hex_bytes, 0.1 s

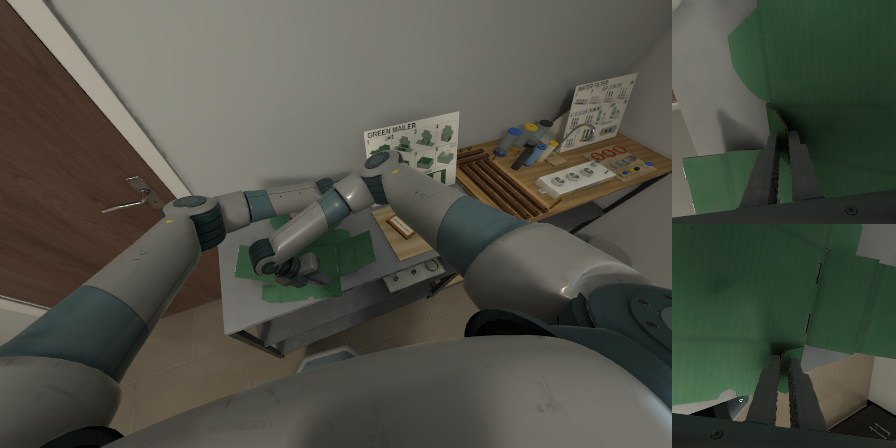R -32 705 270, 53 85 9, 84 -53 14, 12. L -162 705 436, -52 85 -8, 84 53 13, 12. Base. Head -14 54. Camera 735, 0 82 58, 100 0 0

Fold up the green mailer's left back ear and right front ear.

83D89E7CA9187FE8049B57BF7667C26F27FC806A3A800800800800800
